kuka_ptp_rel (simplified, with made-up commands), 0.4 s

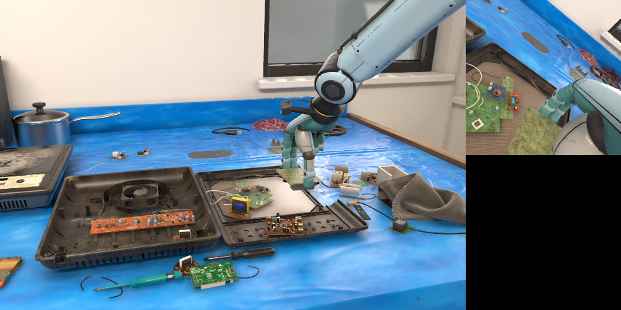R joints -62 0 16 114 -37 18 50, 544 512 77, 1 0 -100, 71 70 1, 87, tips 18 4 148, 28 109 149, 7 109 149, -12 50 67, -26 50 61. Camera -271 200 405, 81 49 -32, 51 -86 0

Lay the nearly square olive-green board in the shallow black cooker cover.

PTP_REL {A1 -0.24, A2 -0.78, A3 4.96, A4 -1.09, A5 -7.54, A6 -2.17, A7 8.00}
GRIP(72.4)
